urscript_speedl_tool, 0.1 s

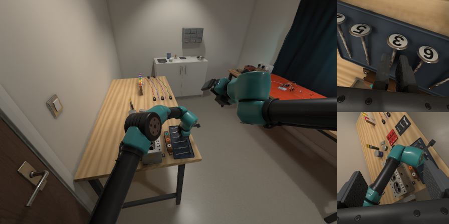R 197 275 515, -27 54 79, 80 59 -13, 94. L 96 696 684, -18 95 27, 11 29 -95, 14. Camera 737, 0 59 81, 100 0 0

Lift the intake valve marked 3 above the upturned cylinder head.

speedl(in_tool([0.000, 0.000, 0.000, 0.00, 0.00, 0.00]), a=5) # right
rq_move(0) # right
speedl(in_tool([0.001, -0.002, 0.035, 0.00, 0.00, 0.00]), a=5) # left
rq_move(217) # left
